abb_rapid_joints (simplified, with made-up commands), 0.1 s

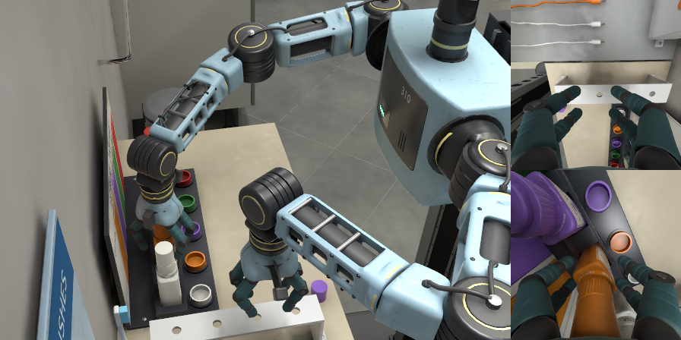R joints 86 2 -103 52 95 -76 -101, 552 -6 888, 0 0 -100, -88 48 0, 59, tips 19 -37 131, 19 38 131, -19 37 131, -19 -37 131. L joints 94 68 -91 124 -88 91 56, 391 244 1001, 1 0 -100, 100 0 1, 40, tips 19 28 131, 19 -28 131, -19 -28 131, -19 28 131. Torso joints 715. Base. Camera 510 823 1789, -13 -74 -66, -99 17 0
T_ROB_R: MoveAbsJ [85.5,2.0,-103.4,52.4,95.0,-76.3,-101.2], v10, fine, tool0;
T_ROB_R: g_MoveTo 58.5;
T_ROB_R: Set_thumb [18.7,-37.1,130.7];
T_ROB_R: Set_index [18.6,37.6,130.7];
T_ROB_R: Set_middle [-18.6,37.1,130.7];
T_ROB_R: Set_ring [-18.6,-36.5,131.0];
T_ROB_L: MoveAbsJ [93.9,67.9,-90.8,124.1,-87.6,91.4,56.5], v10, fine, tool0;
T_ROB_L: g_MoveTo 40.0;
T_ROB_L: Set_thumb [18.7,27.9,130.9];
T_ROB_L: Set_index [18.6,-28.3,130.6];
T_ROB_L: Set_middle [-18.6,-28.1,130.7];
T_ROB_L: Set_ring [-18.6,27.6,130.9];
Set_torso [715.0];
Set_base [0.0,0.0,0.0];

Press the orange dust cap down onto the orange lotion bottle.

T_ROB_R: MoveAbsJ [85.4,2.3,-103.4,53.0,94.7,-76.4,-100.8], v40, fine, tool0;
T_ROB_R: g_MoveTo 58.8;
T_ROB_R: Set_thumb [18.2,-37.8,130.8];
T_ROB_R: Set_index [18.6,38.0,130.6];
T_ROB_R: Set_middle [-18.6,37.5,130.7];
T_ROB_R: Set_ring [-18.6,-36.9,131.7];
T_ROB_L: MoveAbsJ [94.0,67.7,-90.7,123.8,-87.4,91.6,56.4], v20, fine, tool0;
T_ROB_L: g_MoveTo 39.8;
T_ROB_L: Set_thumb [18.0,28.2,130.8];
T_ROB_L: Set_index [18.6,-28.5,130.6];
T_ROB_L: Set_middle [-18.6,-28.2,130.6];
T_ROB_L: Set_ring [-18.6,27.8,130.8];
Set_torso [713.8];
Set_base [0.0,-0.1,0.0];
